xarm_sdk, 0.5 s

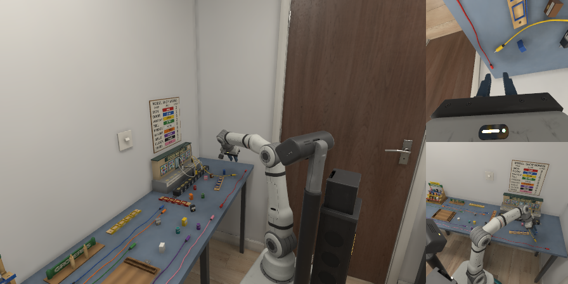R 496 -285 133, 6 -59 -80, 100 9 1, 26. Base. Camera -205 836 622, 59 -76 -27, -79 -61 -1
arm.set_servo_cartesian([495.8, -285.2, 132.7, 179.5, 36.5, 95.1])
arm.set_gripper_position(203)
base.move(0.0, 0.0, 0.0)

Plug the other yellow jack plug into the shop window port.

arm.set_servo_cartesian([510.2, -286.5, 109.0, 180.5, 39.2, 76.7])
base.move(0.1, 0.0, 0.0)
